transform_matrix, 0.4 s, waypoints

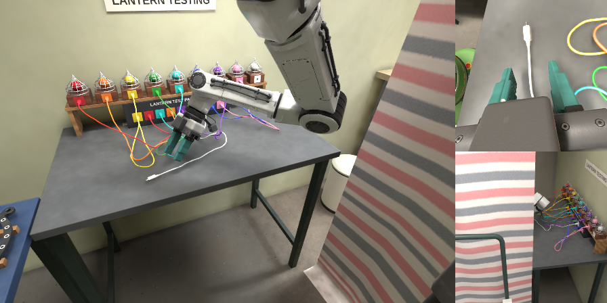R 601 102 881, -22 61 -76, 94 34 0, 44. Base. Camera -33 187 1309, 76 -33 -56, -39 -92 1
matrix: -0.260 0.939 -0.224 0.601 0.713 0.344 0.611 0.102 0.651 -0.001 -0.759 0.881; gripper: 0.044
base: 0.000 0.000 0.000

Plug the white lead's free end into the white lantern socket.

matrix: -0.305 0.939 -0.160 0.574 0.830 0.344 0.438 0.174 0.467 0.001 -0.884 0.914; gripper: 0.022
